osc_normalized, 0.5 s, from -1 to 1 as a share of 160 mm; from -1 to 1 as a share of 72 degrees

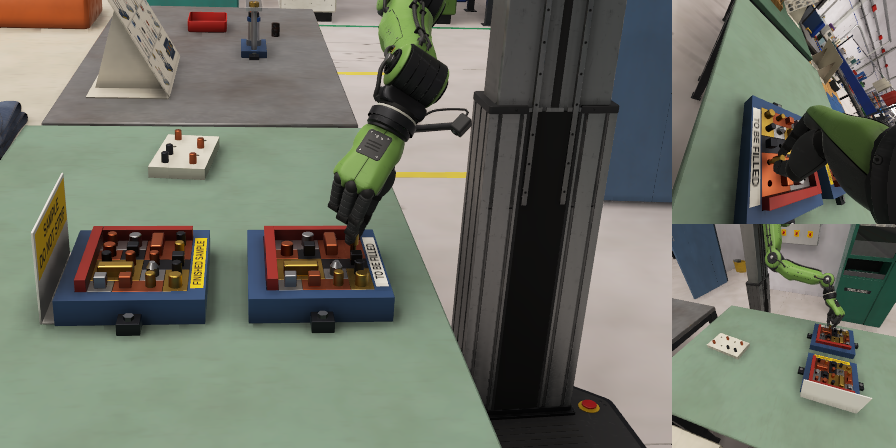R 478 -487 67, -14 -20 -97, 82 -57 0, 2, tips 15 34 124, 16 56 126, 7 45 63, -10 43 56. Base. Camera 1586 -702 558, -91 16 -39, 15 99 4

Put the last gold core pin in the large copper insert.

[-0.001, 0.004, -0.027, 0.000, 0.000, 0.007, 1.00, 0.000, 0.000, 0.000, 0.000, 0.000, 0.000, 0.000, 0.000, 0.000, 0.000, 0.000, 0.000, 0.000, 0.000, 0.000]
